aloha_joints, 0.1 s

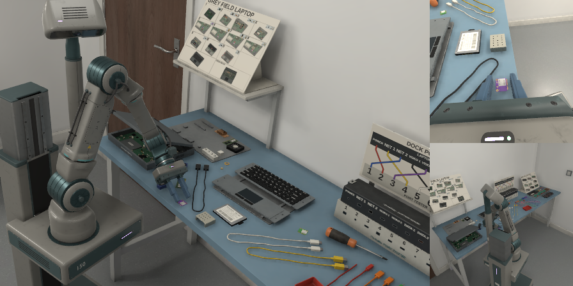R joints -79 17 4 136 -65 60 -33, 274 296 27, 76 -19 -63, -24 -97 1, 34. Torso joints 355. Base. Camera 1124 -801 1013, -49 73 -48, 80 59 8
[-1.377, 0.290, 0.065, 2.368, -1.136, 1.047, -0.569, 0.31, 0.355, 0.000, 0.000, 0.000]

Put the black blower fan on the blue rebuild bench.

[-1.362, 0.213, 0.076, 2.335, -1.077, 1.079, -0.664, 0.31, 0.355, 0.000, 0.000, 0.000]
